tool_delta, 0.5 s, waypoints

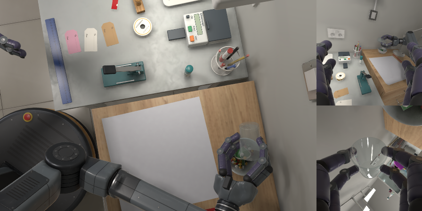R 269 903 -41, 42 29 86, -76 64 15, 50, tips 22 -34 176, 22 34 176, -22 33 176, -22 -33 176. L -300 733 268, 97 7 -22, -20 -18 -96, 151, tips 22 88 176, 22 -88 176, -22 -88 176, -22 88 176. Camera 1064, 1 100 8, 100 -1 0

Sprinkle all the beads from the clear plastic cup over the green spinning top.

R436533499480507462485t500514497i500480495m500481495r500518495 L500500499
